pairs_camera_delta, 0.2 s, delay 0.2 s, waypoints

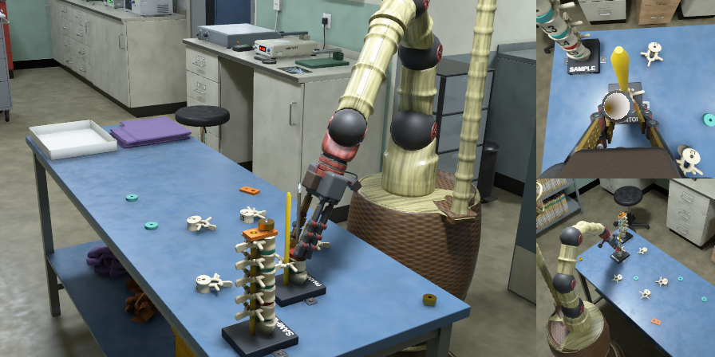R 68 146 1434, -37 92 13, -50 -32 81, 35. Base. Camera 749, 2 -94 -35

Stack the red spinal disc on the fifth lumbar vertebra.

position x=+0 y=+1 z=+0 rotation rx=+0.1 ry=+0.0 rz=+0.0 grip=+13 | base forward=+0 left=+0 turn_left=-0.1
